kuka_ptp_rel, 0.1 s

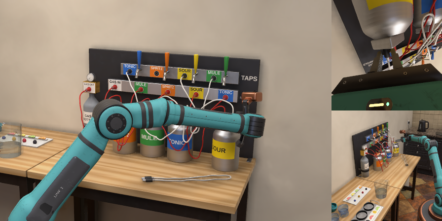R joints 69 34 67 81 80 -100, 605 -809 1002, 96 21 -18, -22 98 0, 24. Camera -1216 -551 1493, 97 2 -24, 2 -100 3

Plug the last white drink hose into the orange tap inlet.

PTP_REL {A1 0.94, A2 -0.63, A3 0.71, A4 -0.24, A5 0.73, A6 -1.15}
